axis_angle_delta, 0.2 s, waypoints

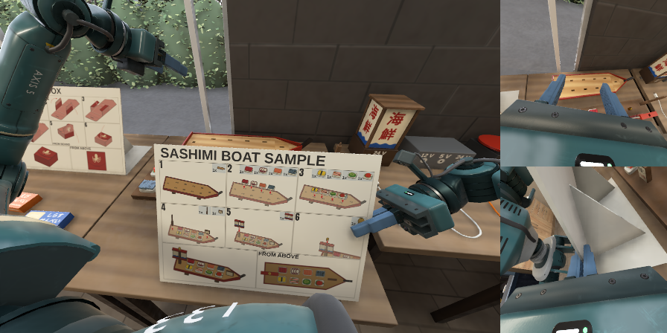R 363 -98 903, -46 77 -44, 84 22 -50, 3. L 512 383 1115, 84 -6 -54, -7 -100 1, 66. Base. Head 20 40. Camera 110 29 1218, 73 26 -64, 34 -94 0

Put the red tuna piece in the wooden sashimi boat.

right position: 1.0 -3.9 0.1; rotation: -0.77 -0.48 -0.42 0.4; gripper: 0.0
left position: 0.0 0.0 0.0
base: 0.0 0.0 0.0
head: -0.1 0.0
